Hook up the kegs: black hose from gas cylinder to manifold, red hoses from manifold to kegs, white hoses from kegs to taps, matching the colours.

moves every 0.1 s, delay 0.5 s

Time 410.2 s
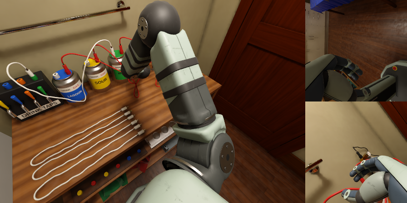C550 R482570411436492576577492564026t512520604i520559605m505558605r492534555e506524326 L418592183532587537458478588027t513480604i520441605m505441606r492466555e450502214 E449550

L507516546494488502500
L507514542494489502500
L506513536495490501500e469508493
L505511528496492500500e453511469
L503507520498494500500e441519452
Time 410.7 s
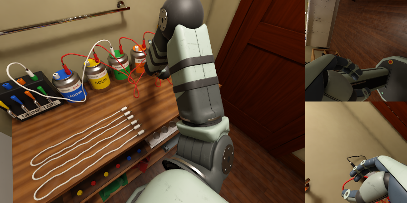C550 R502568410434484573575491566026t512520604i520559605m505558605r492534555e515521327 L422601208522593530442487580027t513480604i520441605m505441606r492466555e450501210 E449550

L501502510499496501500e457518463
L500500503500498501500e481510485
hold
hold
hold
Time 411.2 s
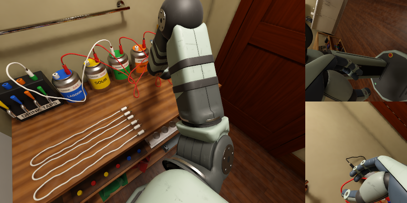C550 R503569410434484573575491566026t512520604i520559605m505558605r492534555e514521326 L426608228515596523429495570027t513480604i520441605m505441606r492466555e434504204 E449550

B501495494
B503483481
B506469464
B508456450
B509447440
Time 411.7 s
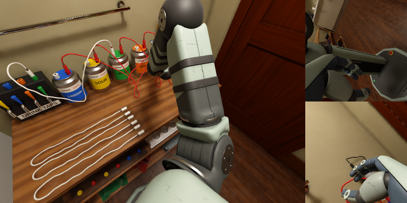C550 R503568410434484573575491566026t512520604i520559605m505558605r492534555e515521327 L426609231513597522427494568027t513480604i520441605m505441606r492466555e424509194 E449550

B509440433
B509438430
B509441432
B508447438
B507456449
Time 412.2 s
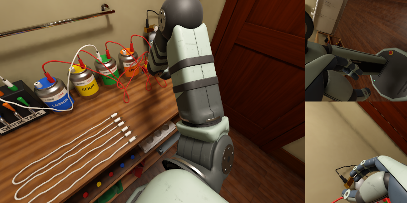C549 R504568411434484573575491566026t512520604i520559605m505558605r492534555e515521328 L426609232514596523427494568027t513480604i520441605m505441606r492466555e425509196 E449550

B506468463
B504482478
hold
hold
hold
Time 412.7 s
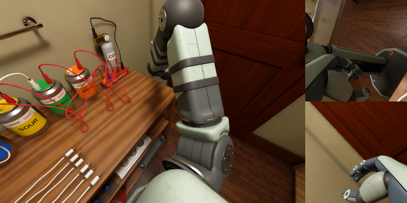C550 R503569410434484573575491566026t512520604i520559605m505558605r492534555e514521326 L426609230513597522427494568027t513480604i520441605m505441606r492466555e424508193 E449550

hold
hold
hold
L501500499
hold
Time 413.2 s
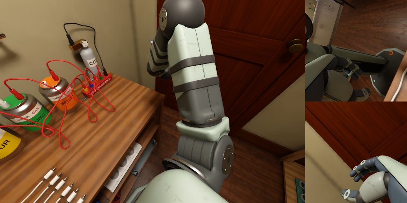C550 R503568409434484573575491566026t512520604i520559605m505558605r492534555e515521326 L425609230513597522427494568027t513480604i520441605m505441606r492466555e424509194 E449550

hold
hold
E501500
E514500
E540500
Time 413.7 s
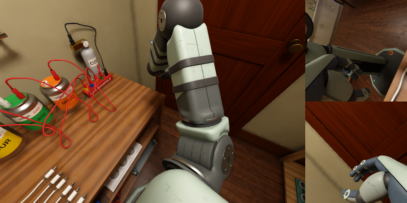C550 R503569410434484573575491566026t512520604i520559605m505558605r492534555e515521327 L426609231513597522427494568027t513480604i520441605m505441606r492466555e424509194 E449550

E574500
E606500
E632500
E646500
E647500
E634500
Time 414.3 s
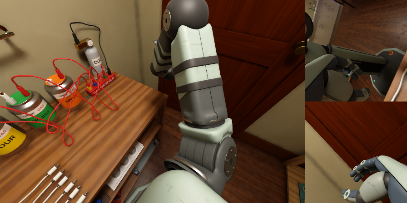C550 R512568409438484576578491562026t512520604i520559605m505558605r492534555e520521326 L426609235514597522430494572027t513480604i520441605m505441606r492466555e422509198 E452550

E609500
E575500
hold
hold
hold
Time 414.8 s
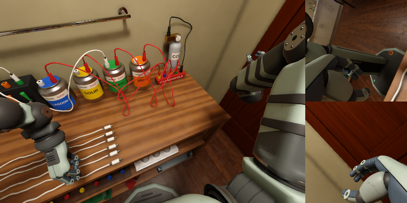C550 R617568365497484599600491502026t512520604i520559605m505558605r492534555e573521294 L443609279525597509488494599027t513480604i520441605m505441606r492466555e417509252 E490550

hold
hold
hold
hold
L505501509500499500500e496508513
